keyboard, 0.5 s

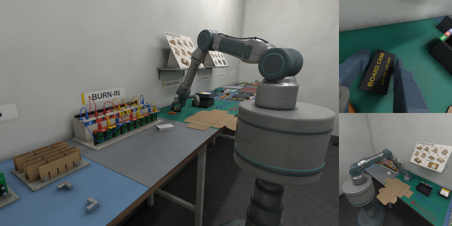R 84 354 1446, -7 62 78, 99 -6 13, 61. Base. Camera 1177, 0 27 96, 100 0 0

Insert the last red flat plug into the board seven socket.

> a4 f1 s1 x13
